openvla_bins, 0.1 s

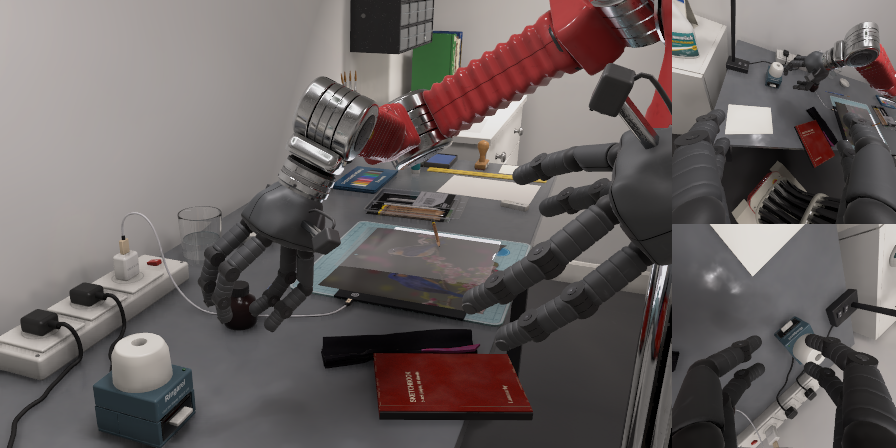R -105 94 782, -44 88 15, -71 -24 -66, 48, tips 18 -32 147, 18 32 147, -18 32 147, -18 -32 147. L 138 17 514, -64 35 69, 40 -61 68, 126, tips 18 74 147, 18 -74 147, -18 -74 147, -18 74 147. Camera 1264, 0 -94 -35

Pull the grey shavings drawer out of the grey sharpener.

127 138 125 140 119 124 98 128 128 128 128 128 128 128 128 128 128 128 128 128 128 128 128 128 128 255 128 128 128 128 128 128 128 128 128 128 128 128
